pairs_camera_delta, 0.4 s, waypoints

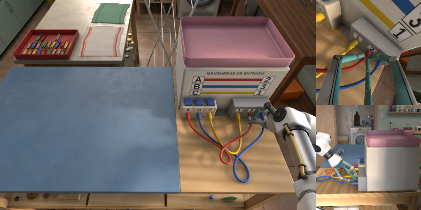R 431 55 866, -6 -5 100, 99 -15 6, 8, tips 0 -20 200, 6 3 197, -4 1 196. Camera 771, 0 -61 -79

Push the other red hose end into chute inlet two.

position x=+4 y=-3 z=+2 rotation rx=+0.3 ry=+0.5 rz=+0.6 grip=+13 thumb thumb_x=+0 thumb_y=+0 thumb_z=-1 index index_x=+10 index_y=+6 index_z=+2 middle middle_x=-11 middle_y=+8 middle_z=+2
